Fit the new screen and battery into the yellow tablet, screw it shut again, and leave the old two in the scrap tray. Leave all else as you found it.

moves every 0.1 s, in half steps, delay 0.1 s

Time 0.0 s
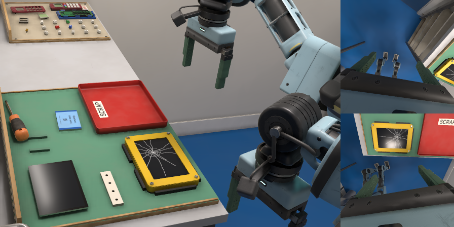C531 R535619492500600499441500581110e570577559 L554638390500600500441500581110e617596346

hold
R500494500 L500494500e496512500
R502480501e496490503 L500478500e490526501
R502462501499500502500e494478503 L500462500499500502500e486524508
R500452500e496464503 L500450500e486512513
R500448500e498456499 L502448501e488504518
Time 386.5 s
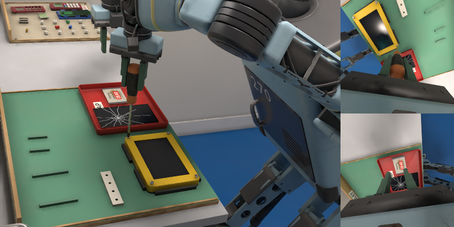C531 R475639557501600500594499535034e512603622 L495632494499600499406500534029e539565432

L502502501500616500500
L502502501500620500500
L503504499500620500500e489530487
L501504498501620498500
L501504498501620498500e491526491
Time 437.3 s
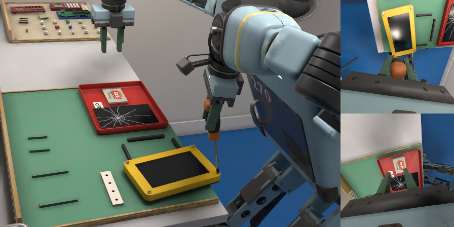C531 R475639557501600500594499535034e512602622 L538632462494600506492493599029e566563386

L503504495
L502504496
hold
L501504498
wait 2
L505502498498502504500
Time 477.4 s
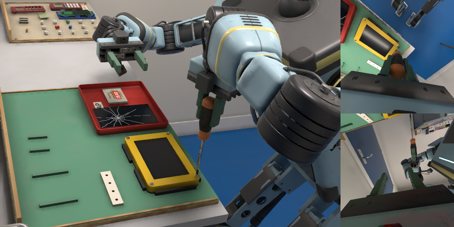C531 R492623501535499406594499535056e518647610 L537630461499600502579501438029e556579385

L500500500498384499500
L501500498500380500500
L500500500500382500500e514466503
L500498500500380500500
L500498500498380499500e513462509
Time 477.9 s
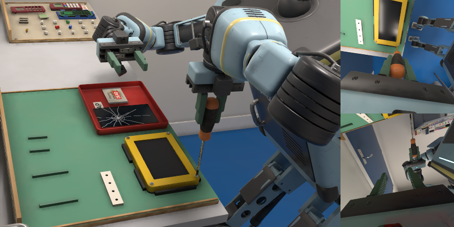C531 R492623500535499406594499535056e518647610 L537630461499600500591501541029e559572386

L500500500498382499500
L500500500500380500500e516462513
L500498500500380500500
L500498500500380500500e516462516
L500500500500380500500
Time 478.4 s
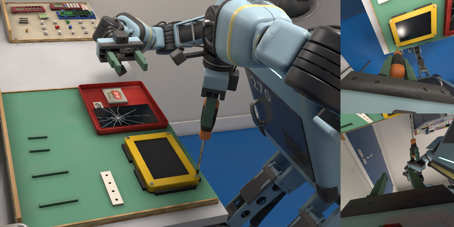C531 R492623501535499406594499535056e518647610 L537630461499600499503501600029e563562389

L500500500500380500500e517462519
L500498500501380498500
L500498500500382500500e522458523
L500500500498416499500
L500498500500464500500
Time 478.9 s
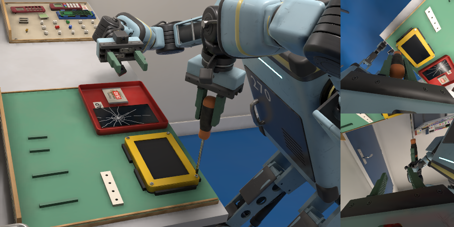C531 R492623501535499406594499535056e518647610 L537630461500600499413501549029e568552394

hold
L500500500
hold
L502506501
L502514501500502500500e489516496
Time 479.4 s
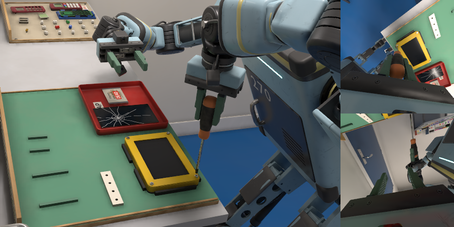C531 R492623501535499406594499535056e518647610 L537630461500600499409501542029e568550395

L502514501498536499500e467556473
L501506498500584500500e455594457
L499502497501612498500
L499502497501620498500
L500502500500620500500
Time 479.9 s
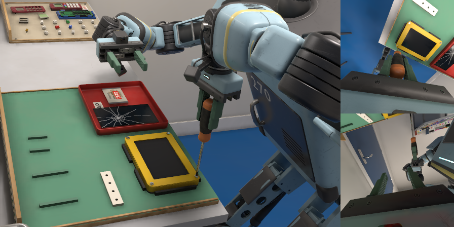C531 R492623500535499406594499535056e518647610 L537632461500600499451501587029e561564389

L502502501500620500500
L501502498500620500500e489534492
L501502498501620498500
L501502498501620498500e491528495
L500502500500620500500
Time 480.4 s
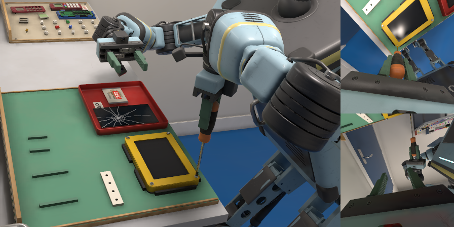C531 R492623501535499406594499535056e518647610 L537632461498600500558501582029e557575386

L502504501500614500500
L502502501500608500500e494518499
L500502500500610500500e497512496
L500504500500614500500
L500504500500618500500e492526498
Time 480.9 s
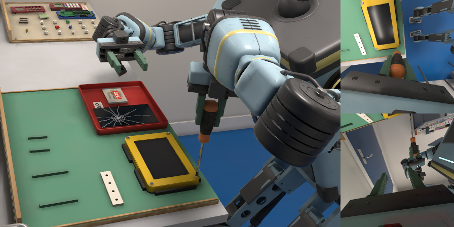C531 R492623501535499406594499535056e518647610 L537632461498600501599502490029e556581385

L500504500500620500500
L500504500500620500500
L500504500500620500500e489528503
L500504500500620500500
L500504500500620500500
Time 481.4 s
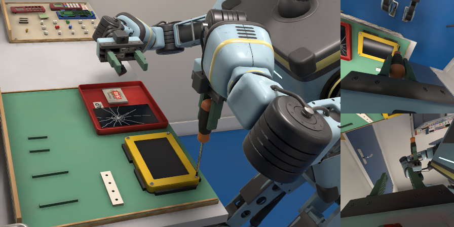C531 R492623501535499406594499535056e518647610 L537632461499600501544501410029e553588385

L500504500501620498500e490526506
L501504503501620498500
L501500503500598500500
L502492501501550498500e492518507
L500488500501490498500e498506499
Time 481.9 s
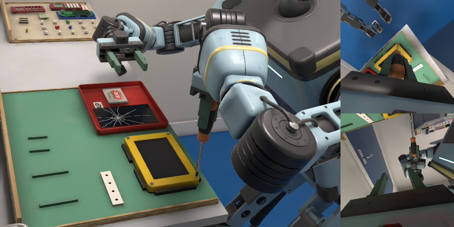C531 R492623501535499406594499535056e518647610 L537632462501600500440500420029e550595387

L500490500500432500500e504488497
L500496500499394502500e509472496
L500500500500382500500
L500500500500380500500
L499498497498380499500e510472494
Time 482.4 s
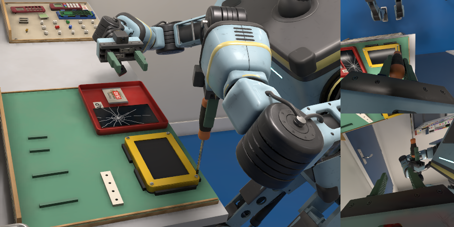C531 R492623501535499406594499535056e518647610 L537630461500600501502501400029e552592386

L501498498498380499500
L500498500500380500500e512466500
L500500500500380500500
L500498500500380500500
L500498500498380499500e511464501
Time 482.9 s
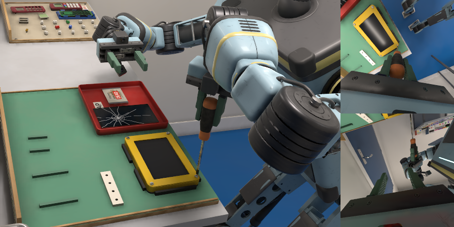C531 R492623501535499406594499535056e518647610 L537630461499600501595501468029e554584385

L501500498498380499500
L500500500500380500500
L500500500500378500500e511468504
L500498500500380500500
L500498500500380500500e512466507
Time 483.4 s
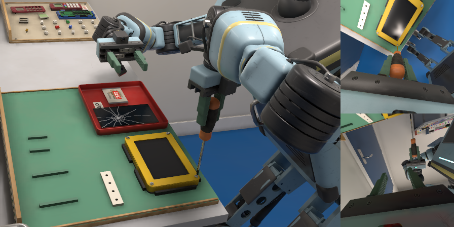C531 R492623501535499406594499535056e518647610 L537630461499600499577501564029e557575386

L500500500500380500500
L500500500500380500500e514462512
L500500500501380498500
L500498500501380498500
L500498500498378499500e516462513
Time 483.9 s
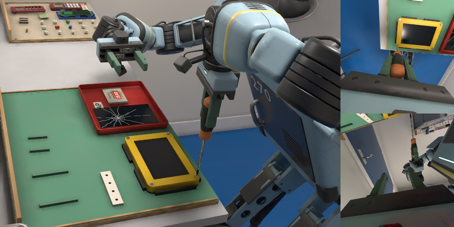C531 R492623501535499406594499535056e518647610 L537630461500600499465501594029e561566388

L498498499498380499500
L499498502500404500500
L500500500500450500500
L500500500500486500500
L500500500500498500500
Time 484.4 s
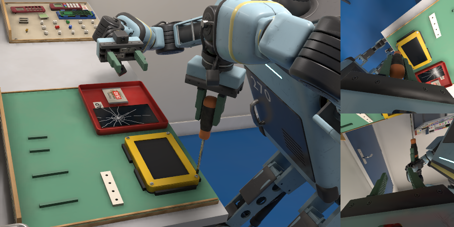C531 R492623501535499406594499535056e518647610 L537630461501600499409501542029e564559391

Le503492504
hold
hold
L500508500e493512496
L500514500500508500500e485528490
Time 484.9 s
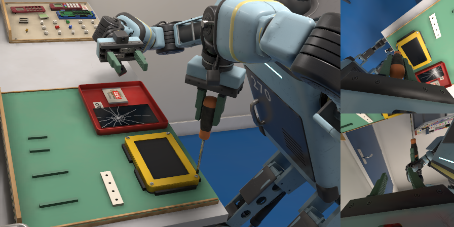C531 R492623501535499406594499535056e518647610 L537630461501600499409501542029e564558391

L501512498500550500500e481540485
L501504498500596500500e484540484
L500502500500616500500
L500502500500620500500
L500502500500620500500e486534492
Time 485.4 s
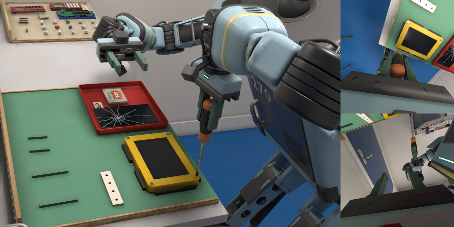C531 R492623501535499406594499535056e518647610 L537632461500600499448501585029e560567388

L501502498500618500500
L503502499500618500500
L501502498500620500500e491528495
L500502500501622498500
L500504500498618499500
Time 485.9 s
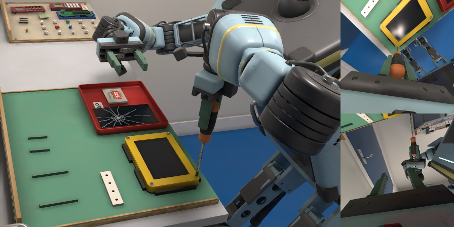C531 R492623501535499406594499535056e518647610 L537632461498600500563501578029e557576386

L502502501500614500500e494518499
L501502498500608500500
L500504500500610500500e494520499
L500504500500614500500
L500504500500620500500
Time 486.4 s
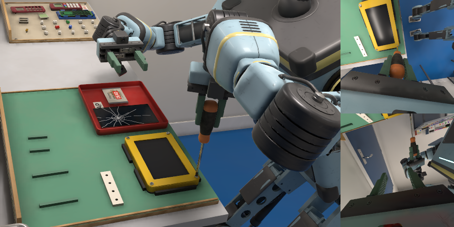C531 R492623501535499406594499535056e518647610 L537632461498600501599502483029e555582385

L500504500500620500500e489530503
L500504500500620500500
L502504501500618500500e490524506
L502504501500620500500
L500504500501620498500
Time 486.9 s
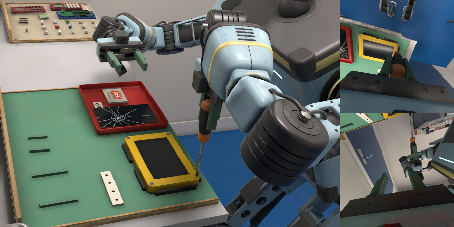C531 R492623501535499406594499535056e518647610 L537632461499600501538501408029e553590385

L500504500501620498500e491528504
L502504501501618498500
L502498501500586500500
L502490501e493514505
L500488500501472498500e498500504
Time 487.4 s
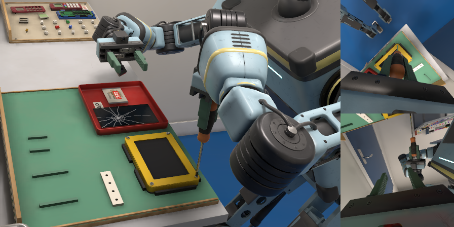C531 R492623501535499406594499535056e518647610 L537632461500600500442500419029e550596387

L499492502501416498500e505480498
L500498500498388499500e508474493
L500500500498382499500
L501500498498380499500e511474492
L498496499499380502500
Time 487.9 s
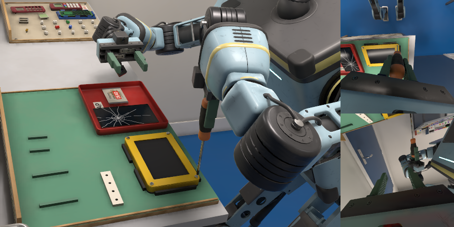C531 R492623501535499406594499535056e518648610 L537631461501600501519501402029e551593386

L500498500499380502500e512468495
L500500500498380499500
L500500500499380497500e512468495
L500500500500380500500
L501498498499380502500
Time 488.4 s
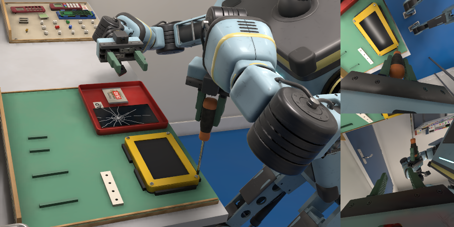C531 R492623501535499406594499535056e519647610 L537631461500600501594501465029e554585385

L501498498500380500500e511468504
L500500500501380498500
L500500500498380499500e509468505
L500498500498380499500
L500498500500380500500e513462509
